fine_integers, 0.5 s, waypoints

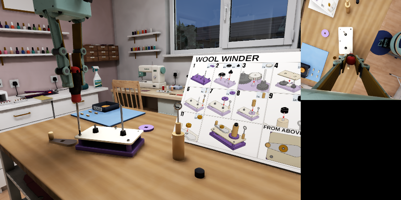R 575 167 220, 0 0 -100, -100 -6 0, 31. Base. Camera 208 -296 270, 84 49 -22, 50 -87 -4
57477,16748,21958,-22854,21538,-41,3058,0,0,0

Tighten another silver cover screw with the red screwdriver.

57249,16746,21752,-12296,28914,54,0,-10,12,-2
